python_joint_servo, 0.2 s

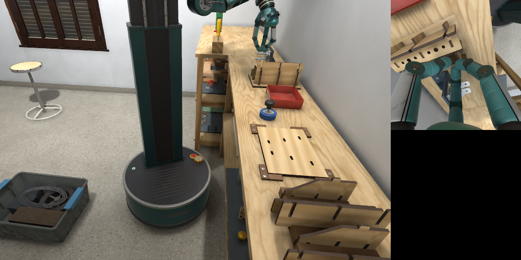R joints -94 21 89 -39 -98 -111, 116 430 980, 0 0 -100, -96 -28 0, 6, tips 0 -18 152, 7 4 154, -7 4 154. Torso joints 830. Base. Camera 1006 -196 1244, -78 28 -56, 33 95 3
arm.servo_j([-1.648, 0.361, 1.549, -0.688, -1.704, -1.944])
arm.gripper.move(0.006)
arm.move_thumb(0.000, -0.018, 0.152)
arm.move_index(0.007, 0.004, 0.154)
arm.move_middle(-0.007, 0.004, 0.154)
torso.move(0.830)
base.move(0.000, 0.000, 0.000)

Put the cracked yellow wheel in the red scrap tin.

arm.gripper.move(0.000)
arm.move_thumb(0.000, -0.013, 0.152)
arm.move_index(0.004, 0.002, 0.152)
arm.move_middle(-0.005, 0.003, 0.153)
